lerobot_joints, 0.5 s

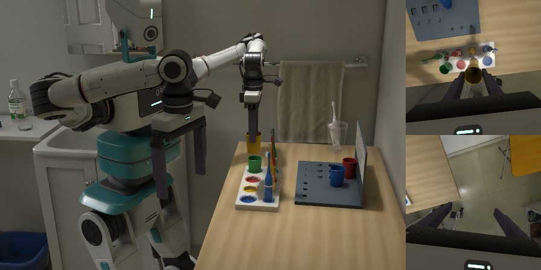R joints 126 49 -110 77 -69 103 -154, 497 -353 344, 0 0 -100, 0 -100 0, 128. L joints 120 63 -107 129 -73 90 -92, 337 248 225, 0 1 -100, 41 -91 -1, 53. Torso joints 379. Base. Camera 1112 -1115 816, -55 76 -35, 82 58 -4
{"right_j1.pos": 126.2, "right_j2.pos": 49.2, "right_j3.pos": -109.7, "right_j4.pos": 77.0, "right_j5.pos": -69.4, "right_j6.pos": 103.4, "right_j7.pos": -153.8, "right_grip.pos": 100, "left_j1.pos": 120.4, "left_j2.pos": 62.9, "left_j3.pos": -106.7, "left_j4.pos": 129.2, "left_j5.pos": -73.0, "left_j6.pos": 90.2, "left_j7.pos": -91.8, "left_grip.pos": 41, "t1.pos": 379.5, "forward.pos": 0.0, "left.pos": 0.0, "turn_left.pos": 0.0}

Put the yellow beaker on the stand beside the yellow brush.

{"right_j1.pos": 126.2, "right_j2.pos": 49.3, "right_j3.pos": -109.7, "right_j4.pos": 77.1, "right_j5.pos": -69.4, "right_j6.pos": 103.4, "right_j7.pos": -153.8, "right_grip.pos": 100, "left_j1.pos": 107.5, "left_j2.pos": 62.3, "left_j3.pos": -116.7, "left_j4.pos": 132.9, "left_j5.pos": -91.4, "left_j6.pos": 76.6, "left_j7.pos": -87.2, "left_grip.pos": 39, "t1.pos": 379.7, "forward.pos": 0.0, "left.pos": 0.0, "turn_left.pos": 0.0}
